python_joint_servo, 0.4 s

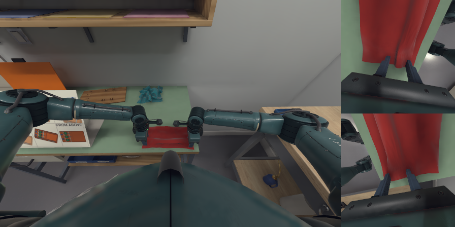R joints 64 31 -94 98 65 -76 -20, 412 -107 15, 0 1 -100, 100 0 0, 43. L joints 79 32 -113 97 75 -63 -19, 423 137 15, 1 1 -100, -100 0 -1, 43. Torso joints 470. Base. Head 0 48. Camera 108 0 577, 67 0 -74, 0 -100 0
right.servo_j([1.116, 0.549, -1.641, 1.702, 1.139, -1.322, -0.350])
right.gripper.move(0.043)
left.servo_j([1.377, 0.559, -1.978, 1.699, 1.303, -1.104, -0.329])
left.gripper.move(0.043)
torso.move(0.470)
base.move(0.000, 0.000, 0.000)
head.move(0.000, 0.837)

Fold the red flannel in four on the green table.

right.servo_j([1.114, 0.552, -1.642, 1.713, 1.136, -1.326, -0.341])
left.servo_j([1.377, 0.565, -1.980, 1.713, 1.296, -1.105, -0.321])
head.move(0.001, 0.837)
